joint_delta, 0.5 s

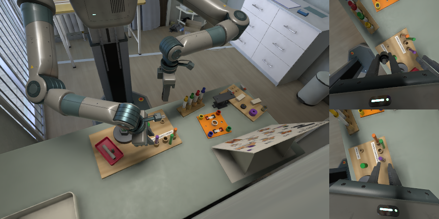R joints 54 13 -58 77 -114 86 -18, 648 22 127, -5 35 -93, 93 -33 -18, 28. L joints 75 38 -88 122 -105 90 154, 493 149 204, 1 0 -100, 95 -33 1, 31. Torso joints 810. Base. Camera 992 -122 847, -53 29 -80, 39 92 8

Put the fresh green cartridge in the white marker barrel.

R495450499463529396285500 L500500500500500500500469 B500500500
